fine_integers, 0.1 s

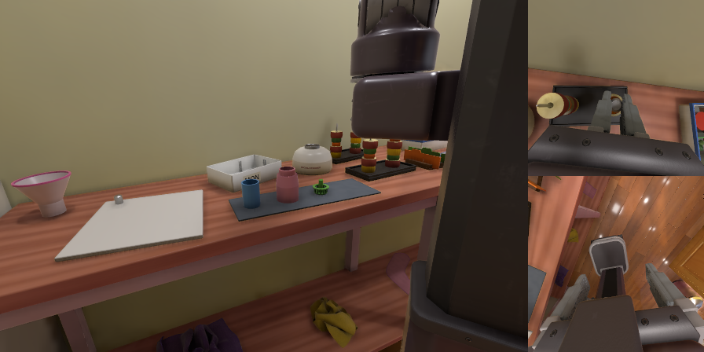R 328 -124 1107, 0 0 -100, 0 -100 0, 94. L 656 345 1014, 37 41 -83, 75 -66 1, 18. Base. Camera -460 147 1141, 82 48 -31, 49 -87 -5
32766,-12408,110673,31397,2,-42,9400,65642,34471,101403,-25553,-11559,-7727,1840,0,0,0

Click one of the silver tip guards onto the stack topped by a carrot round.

32769,-12422,110700,31405,2,-12,9400,65680,34478,101652,-25591,-11603,-7687,42,7,-1,-1
